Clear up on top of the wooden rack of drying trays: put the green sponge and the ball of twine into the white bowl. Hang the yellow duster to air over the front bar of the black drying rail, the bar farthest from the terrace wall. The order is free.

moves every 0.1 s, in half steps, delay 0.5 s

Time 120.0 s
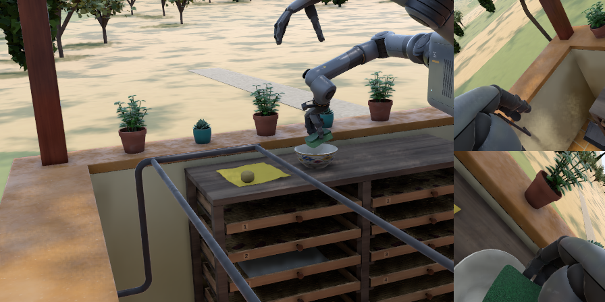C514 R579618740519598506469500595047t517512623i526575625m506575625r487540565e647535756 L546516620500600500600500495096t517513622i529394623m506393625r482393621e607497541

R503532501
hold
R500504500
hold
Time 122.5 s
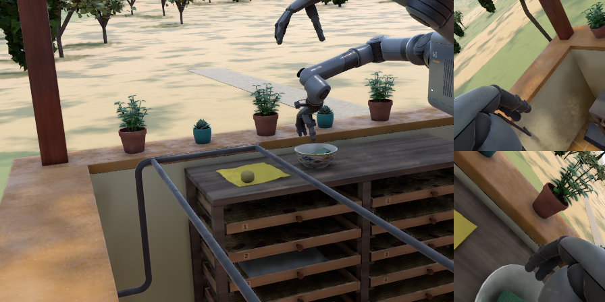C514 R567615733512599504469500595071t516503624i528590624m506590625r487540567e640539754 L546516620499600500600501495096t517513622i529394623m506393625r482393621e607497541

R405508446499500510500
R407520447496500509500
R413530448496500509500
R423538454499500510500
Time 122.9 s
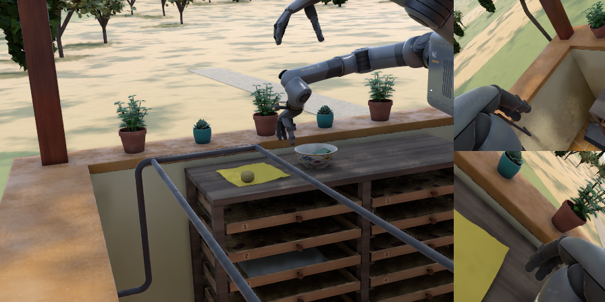C514 R545615720507600502469500595071t516503624i528590624m506590625r487540567e623547744 L546516620500600500600500495096t517513622i529394623m506393625r482393621e607497541

R438540464499500510500
R457532476
R474522487
hold
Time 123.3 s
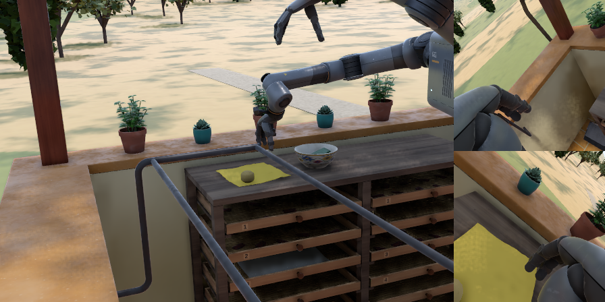C514 R524617708501600500469500595071t516503624i528590624m506590625r487540567e609551728 L546516620500600500600500495096t517513622i529394623m506393625r482393621e607497542

R498502501
hold
hold
R498516501i500498501
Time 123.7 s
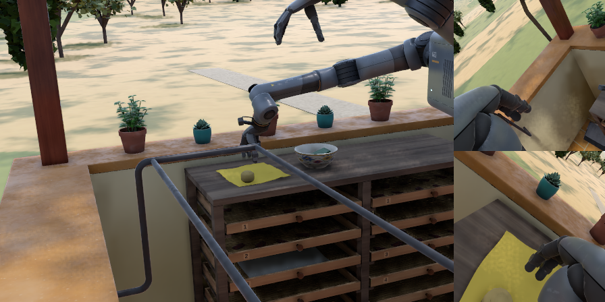C514 R509625699496600499469500595071t516503624i528590624m506590625r487540567e600555709 L546516619500600500600500495096t517513622i529394623m506393625r482393621e607497541

R497532499t501505501i500496501m500498500r500500499
R497550499498500501500t500502500i500498500r500500501e494510473
R496558500499500503500t500502500i500499500m500499500r500500499e494510465
R494550501t500505500i500498500m500497500r500500498e494514462
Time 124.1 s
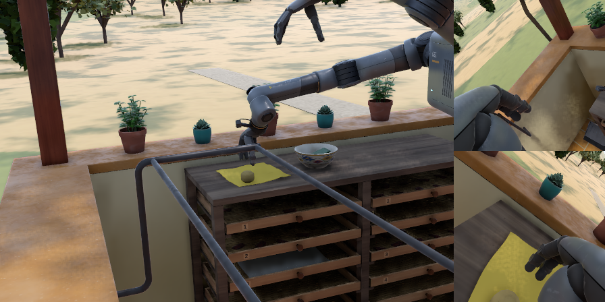C514 R509626699496600499469500595071t516503624i528590624m506590625r487540567e600555709 L546516620500600500600500495096t517513622i529394623m506393625r482393621e607497542

R497538499t500499500i500499500m500499500r500501500
R500520500t500499500i500501500r500500501
R500506500m500501500
hold
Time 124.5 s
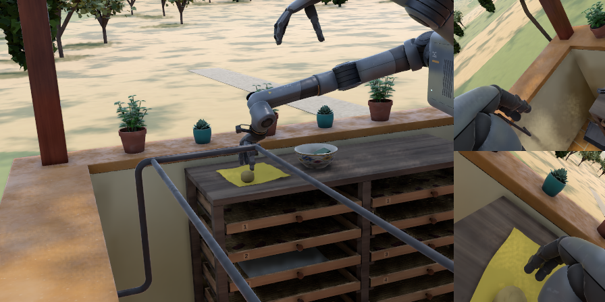C514 R508634699495600498469500595066t517506624i527587625m506589625r487540567e599557703 L546516620500600500600500495096t517513622i529394623m506393625r482393621e607497541

hold
Rt500501500i500498500m500497500
Rt500506500i499492500m500491500
Rt500510500i499489500m500488500
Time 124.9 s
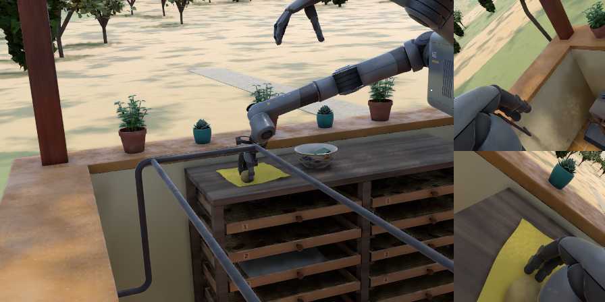C514 R507641699495600498469500595064t517507624i527587625m506587625r487541566e598559698 L546516620500600500600500495096t517513622i529394623m506393625r482393621e607497541

Rt500510500i499489500m500488500
Rt500510500i499489500m500495500
Rt500501500i499494500m500498500
Rt500499499i500499499m500498499
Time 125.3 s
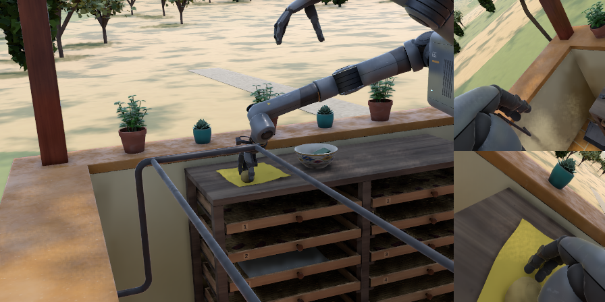C514 R507641699494600498469500595064t517506624i527587625m506586625r487540567e598559698 L546516620500600500600500495096t517513622i529394623m506393625r482393621e607497541

Rt501504499i500498499m500496499r500500499
Rt501509499i500496499m500495499r500500497
Rt501511499m500495499
R500496500t501512499i500494500m500494499r500500497
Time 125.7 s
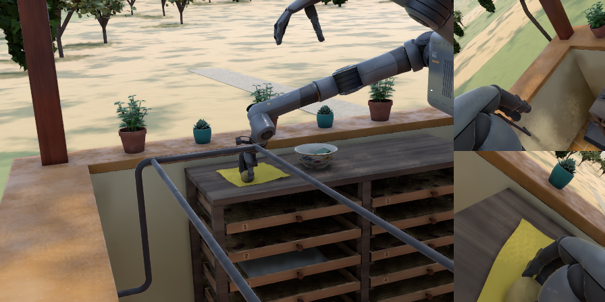C514 R507641699494600498469500595044t516515624i526574625m506575625r487540567e598559698 L546516620500600500600500495096t517513622i529394623m506393625r482393621e607497541

R500484500m500493499r500500497
R500466500i500494499r500500497
R504442502r500500497
R510420506501500497500
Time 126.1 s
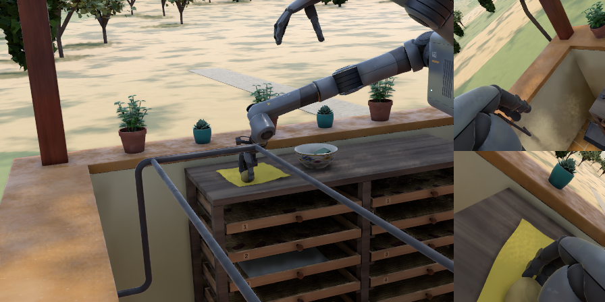C514 R507641699494600498469500595043t517515624i526574624m506574625r487540565e598559698 L546516620500600500600500495096t517513622i529394623m506393625r482393621e607497541

R530412520r500501497
R551418533
R573444548501500497500
R587470556r500501499
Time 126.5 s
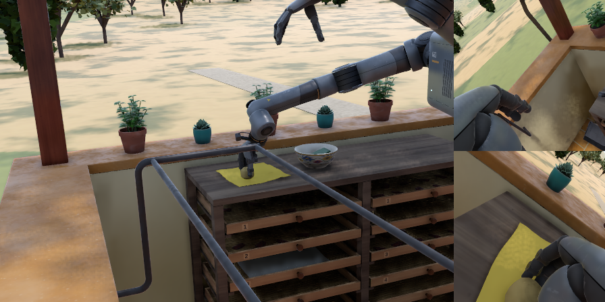C514 R507634699494600498469500595041t517515624i526572625m506573625r487540561e599556704 L546516620500600500600500495096t517513622i529394623m506393625r482393621e607497541

R594490559500500496500e568490590
R594500559
R594504559
R594504559501500497500
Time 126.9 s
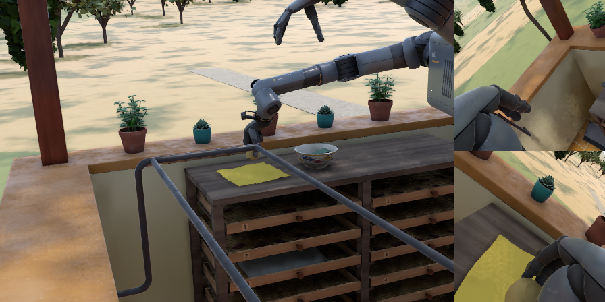C514 R518617706495600499469499595041t517515624i526572625m506573625r487541558e605548724 L546516620500600500600500495096t517513622i529394623m506393625r482393621e607497541

R596502558
R594502559501500497500
R586502554500500496500
R576502549
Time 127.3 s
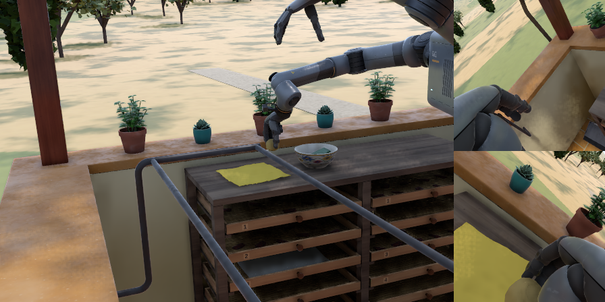C514 R535616717497600499469500595041t517515624i526572625m506573625r487542557e616546738 L546516620500600500600500495096t517513622i529394623m506393625r482393621e607497541

R557502534501500497500 L500500500
R536502523
R518502511
hold
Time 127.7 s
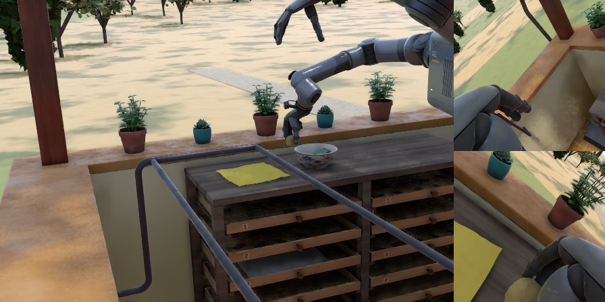C514 R558617731499600499469500595041t517515624i526572625m506573625r487542557e637538753 L546516620500600500600500495096t517513622i529394623m506393625r482393621e607497541

hold
hold
R501508502
R501520502
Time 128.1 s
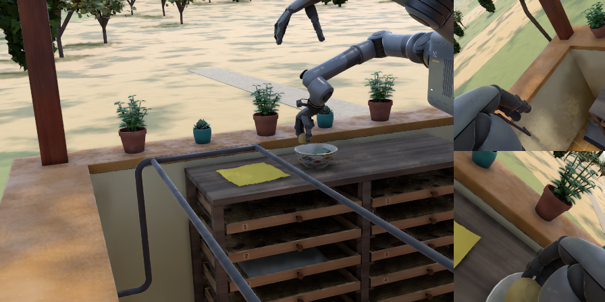C514 R567618737500600499469500595041t517515624i526572625m506573625r487542557e645533756 L546516620500600500600500495096t517513622i529394623m506393625r482393621e607497541

R503532501t500511498r500501499
R503540501
R503544501502500499500
R503544501
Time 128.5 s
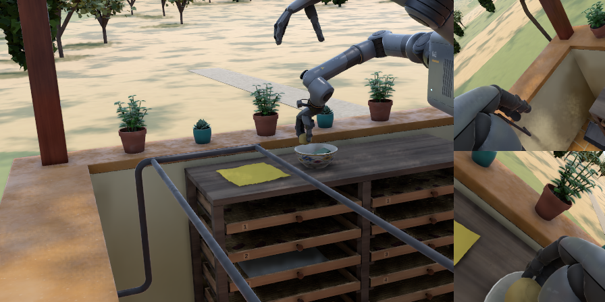C514 R567618737500600500469500595041t517515624i526572625m506573625r487542557e645533756 L546516620500600500600500495096t517513622i529394623m506393625r482393621e607497541

R503536498
R504524500
R502512499
hold
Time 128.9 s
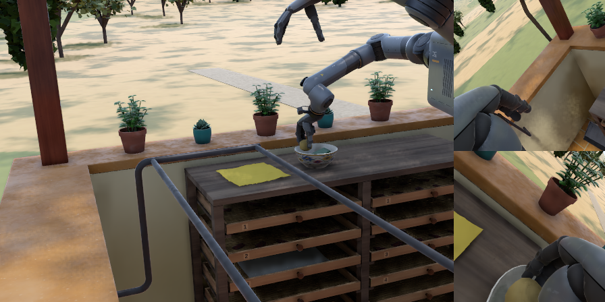C514 R568627737500600500469500595041t516515623i526572625m506573625r486543556e643537755 L546516620500600500600500495096t517513622i529394623m506393625r482393621e607497541

hold
hold
Rt500505500i500498500m500497499
Rt500499500i500499500m500499500
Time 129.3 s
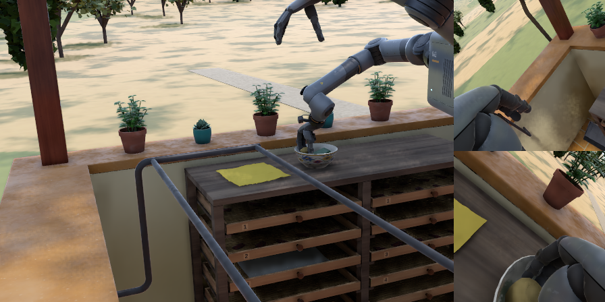C514 R568632737500600500469500595041t516515623i526572625m506573625r486543556e642540755 L546516620500600500600500495096t517513622i529394623m506393625r482393621e607497541

Ri500501500m500501500
Rt500499500i500502500m500502500
Rt500499500i500503500m500503500
R500500500t500498500i500503500m500503500
Rt500496500i501506500m500507500r500498504
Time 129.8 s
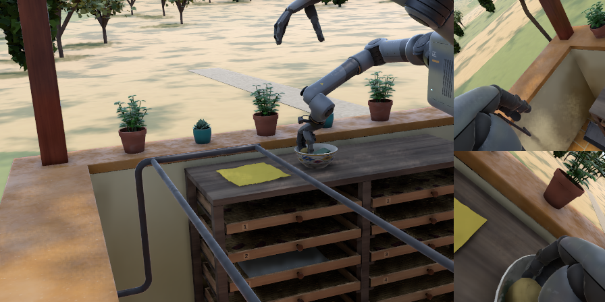C514 R568632737500600500469500595042t516515623i526573625m506573625r486543556e642541755 L546516620500600500600500495096t517513622i529394623m506393625r482393621e607497541

Rt501498500m500505500r500497506
Rt501501500m500503499r500498507
Rr500499506
R500492500t500502500r500500504
R500478500
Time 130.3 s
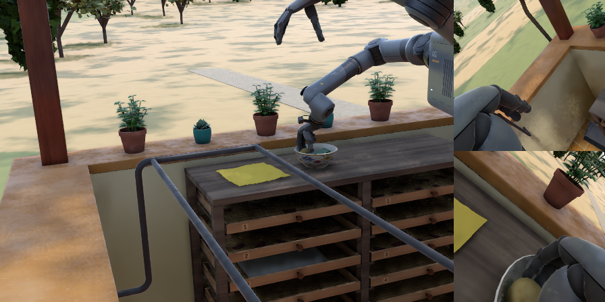C514 R568632737500600500469500595047t516512623i526576625m506576625r486543556e642540755 L546516620500600500600500495096t517513622i529394623m506393625r482393621e607497541

R497454499r500500501
R493432495500498500500r500500501
R475430484498496501500
R443448466498496501500
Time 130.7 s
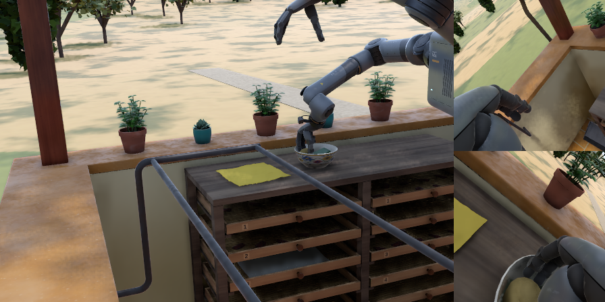C514 R568632737500600500469500595053t517512623i527580625m506581624r487540565e642540755 L546516620500600500600500495096t517513622i529394623m506393625r482393621e607497541

R418474453499496498500
R406496448499496498500
R403508447499496498500
R405510446500496500500
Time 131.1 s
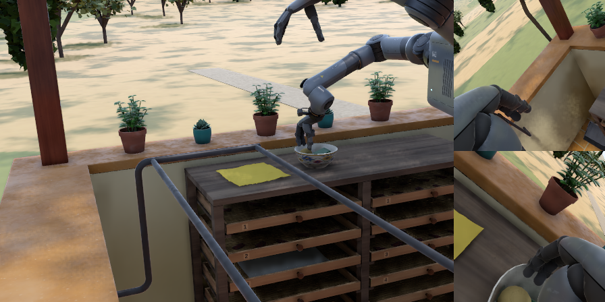C514 R567623737500600500468500595052t517512623i527581625m506581624r487540566e644536755 L546516620500600500600500495096t517513622i529394623m506393625r482393621e607497541

R409520446499496503500
R416534449499496503500
R424550456500496500500
R436558465500496500500
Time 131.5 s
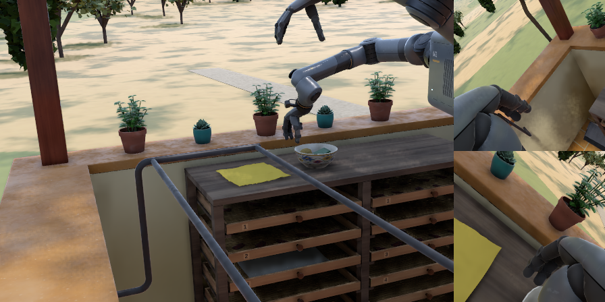C514 R552616728500600499465501594052t517512623i527581625m506581624r487540567e632540750 L546516620500600500600500495096t517513622i529394623m506393625r482393621e607497541

R451554475499496503500
R468540484
R483524491
R495510499
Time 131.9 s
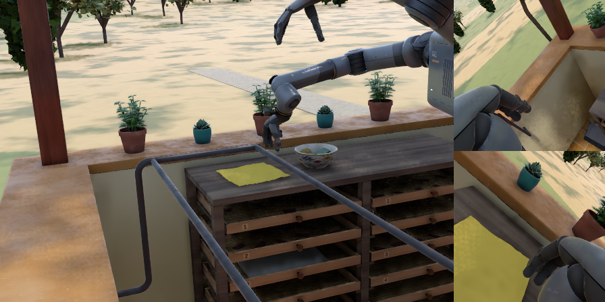C514 R529622715501600499462502593052t517512623i527581625m506581624r487540567e612550733 L546516620499600500600501495096t517513622i529394623m506393625r482393621e607497541

hold
hold
hold
R500508500
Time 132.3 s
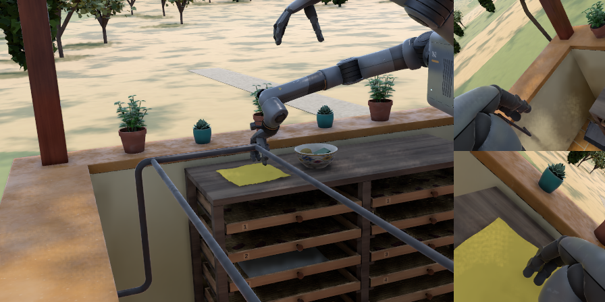C514 R520631710501600498460502592052t517512623i527581625m506581624r487540567e607554724 L546516620500600500600500495096t517513622i529394623m506393625r482393621e607497541

R502520499
R501532497
R499542498500498500500
R499544498
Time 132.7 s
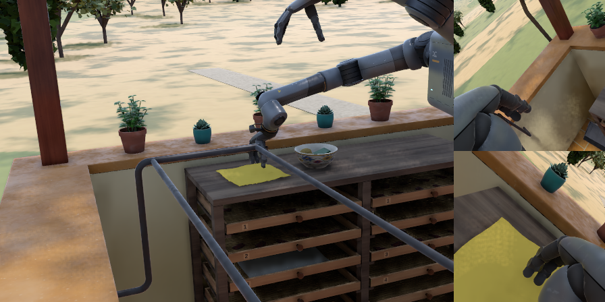C514 R519633709500600498460502592052t517512623i527581625m506581624r487540567e607555723 L546516620500600500600500495096t517513622i529394623m506393625r482393621e607497542

R499536498
R499526498500500500500
R500516500
R502512499
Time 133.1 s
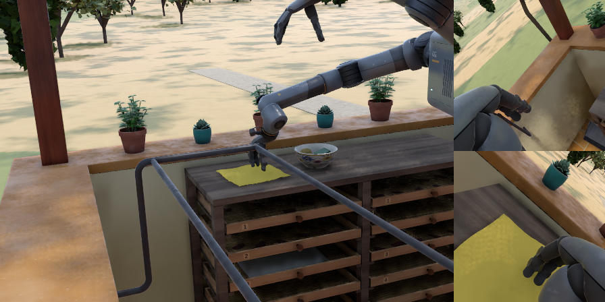C514 R519637709500600498460502592052t517512623i527581625m506581624r487540567e606557722 L546516620500600500600500495096t517513622i529394623m506393625r482393621e607497541

hold
hold
Rm500500501
Ri500501500
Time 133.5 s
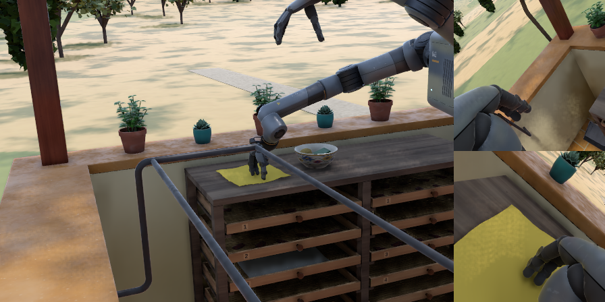C514 R519644709500600498459502591052t517512623i527580625m506581624r487540567e606560718 L546516620500600500600500495096t517513622i529394623m506393625r482393621e607497541

hold
hold
Rt500505500i500495500m500495500
hold
